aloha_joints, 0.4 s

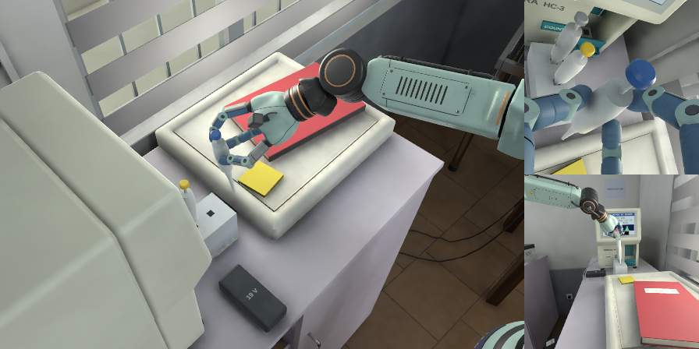R joints -11 17 78 46 42 15, 639 242 283, 54 60 -58, 81 -56 18, 28, tips 0 -27 147, 17 11 145, -16 10 145. Torso joints 304. Camera 195 601 911, 43 -45 -78, -72 -69 0
[-0.185, 0.294, 1.359, 0.802, 0.735, 0.255, 0.20, 0.000, -0.027, 0.147, 0.017, 0.011, 0.145, -0.016, 0.010, 0.145, 0.304]

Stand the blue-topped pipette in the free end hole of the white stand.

[-0.241, 0.316, 1.372, 0.809, 0.603, 0.474, 0.09, 0.000, -0.012, 0.141, 0.015, 0.000, 0.142, -0.016, 0.001, 0.143, 0.305]
